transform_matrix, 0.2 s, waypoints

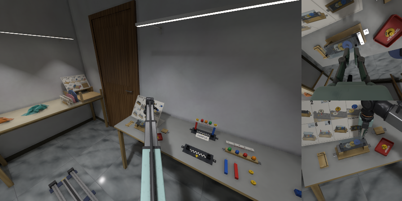R 540 -675 139, 13 0 -99, -91 40 -12, 13. Camera 5 92 771, 49 -77 -40, -84 -54 0
matrix: -0.392 -0.910 0.133 0.540 -0.918 0.395 0.002 -0.675 -0.055 -0.122 -0.991 0.139; gripper: 0.013

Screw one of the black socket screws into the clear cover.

matrix: 0.322 -0.947 0.007 0.530 -0.947 -0.322 -0.001 -0.675 0.003 -0.006 -1.000 0.136
